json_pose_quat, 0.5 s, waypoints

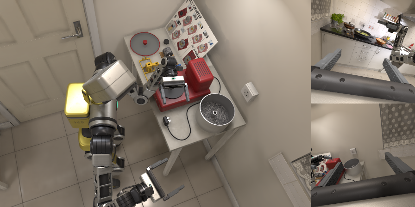R 341 -370 441, 88 47 -7, 47 -88 -1, 110. L 397 0 360, 14 -98 -14, -98 -15 12, 110. Base. Camera 183 -594 1491, 9 45 -89, 100 -5 7
{"right": {"position": [0.341, -0.370, 0.441], "rotation": [0.172, -0.711, -0.174, -0.660], "gripper": 0.110}, "left": {"position": [0.397, 0.000, 0.360], "rotation": [0.459, 0.600, -0.460, 0.466], "gripper": 0.110}, "base": [0.000, 0.000, 0.000]}

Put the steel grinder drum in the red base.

{"right": {"rotation": [0.171, -0.710, -0.174, -0.660]}, "left": {"position": [0.397, -0.001, 0.360]}, "base": [0.000, 0.000, 0.229]}
